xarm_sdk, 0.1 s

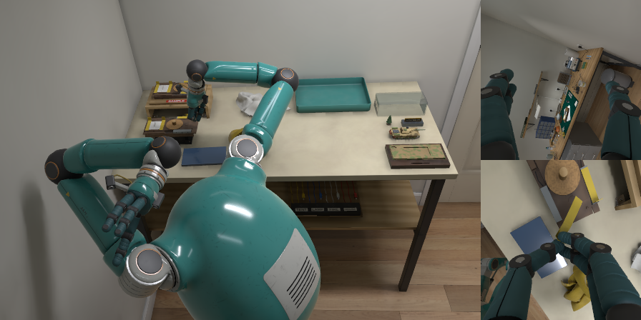R 428 -421 145, 24 -6 -97, 11 -99 9, 0, tips 0 -4 144, 12 4 146, -12 3 146. L 27 301 473, -24 96 -13, 32 -5 -95, 126, tips 0 75 145, 12 -74 147, -12 -74 147. Camera -477 577 1131, 43 -60 -68, -85 -53 -7
right.set_servo_cartesian([428.1, -420.7, 145.3, 174.9, -13.5, 7.5])
right.set_gripper_position(0)
right.move_thumb(0.0, -3.9, 144.3)
right.move_index(11.5, 4.1, 146.5)
right.move_middle(-11.5, 2.9, 145.9)
left.set_servo_cartesian([27.2, 301.4, 473.4, -97.8, -17.4, 16.6])
left.set_gripper_position(850)
left.move_thumb(0.0, 75.1, 145.4)
left.move_index(11.5, -74.1, 146.5)
left.move_middle(-11.5, -74.1, 146.5)

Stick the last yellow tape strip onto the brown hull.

right.set_servo_cartesian([437.3, -421.1, 140.6, 170.4, -11.1, 26.9])
right.move_thumb(0.0, 1.2, 142.1)
right.move_index(11.5, -0.9, 144.3)
right.move_middle(-11.5, -1.1, 143.9)
left.set_servo_cartesian([27.2, 301.4, 473.4, -97.8, -17.4, 16.7])
